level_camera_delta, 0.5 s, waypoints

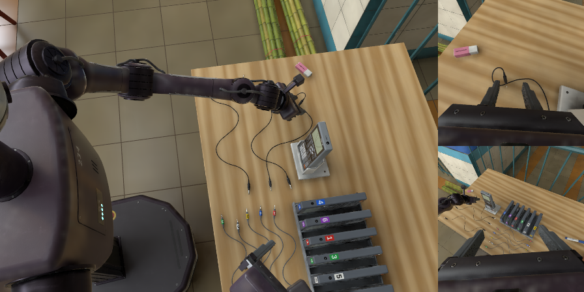R 125 658 22, 52 73 44, 67 -3 -74, 110. L 258 1097 559, 60 76 26, 40 0 -92, 44. Base. Camera 1141, 0 93 36, 100 0 0

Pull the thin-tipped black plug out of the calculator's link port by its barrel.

R499500500500500500500 L448434478507501485525 B500500500
